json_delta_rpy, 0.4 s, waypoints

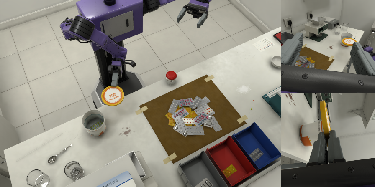R 437 -168 128, 84 -54 -3, 3 -2 100, 9. L 427 249 374, 51 -86 -7, -86 -50 -14, 94. Camera 1092 -360 1181, -45 24 -86, 47 88 0

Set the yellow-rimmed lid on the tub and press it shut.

{"right": {"position": {"x": 53.2, "y": -89.0, "z": 25.9}, "rotation": {"roll": 4.3, "pitch": 6.3, "yaw": -11.2}, "grip": 0.07}, "left": {"position": {"x": 0.3, "y": -0.5, "z": -0.2}, "rotation": {"roll": 0.1, "pitch": 0.0, "yaw": 0.0}}}
